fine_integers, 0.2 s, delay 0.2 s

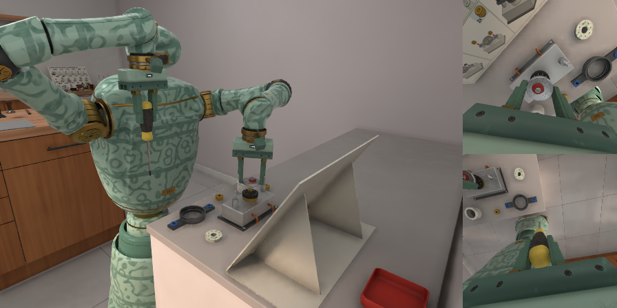R 318 -166 296, -1 0 -100, 5 -100 0, 29. L 500 52 113, 0 -1 -100, -81 -58 0, 49. Base. Camera 960 -550 447, -63 70 -32, 74 67 2
31759,-16576,29581,-31405,-746,199,2881,50046,5152,11347,27881,-14351,27,4924,0,0,0

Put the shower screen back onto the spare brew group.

31746,-16587,29607,-31403,-744,200,1913,49985,5181,10150,27881,-14358,80,4240,15,-18,2
